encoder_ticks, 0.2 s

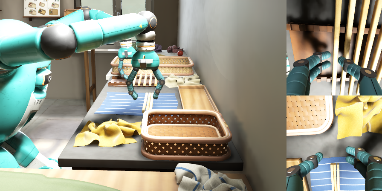R joints 121 69 -74 89 101 -96 -131, 572 -223 96, 0 0 -100, -100 1 0, 49, tips 0 -34 146, 12 33 147, -12 33 147. L joints 134 98 -103 119 -81 75 46, 472 325 36, 9 0 -100, 100 -1 9, 15, tips 0 16 146, 12 -16 147, -12 -15 147. Torso joints 327. Base. Camera 609 -1269 391, -4 96 -27, 100 4 0
3427,2834,1209,3062,3192,951,554,49,0,-34,146,12,33,147,-12,33,147,3570,3159,878,3403,1122,2901,2576,15,0,16,146,12,-16,147,-12,-15,147,327,0,0,2048

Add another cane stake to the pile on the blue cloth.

3427,2833,1209,3062,3192,951,554,50,0,-34,146,12,33,147,-12,33,147,3563,3158,876,3404,1116,2895,2578,15,0,16,146,12,-16,147,-12,-15,146,327,0,0,2048
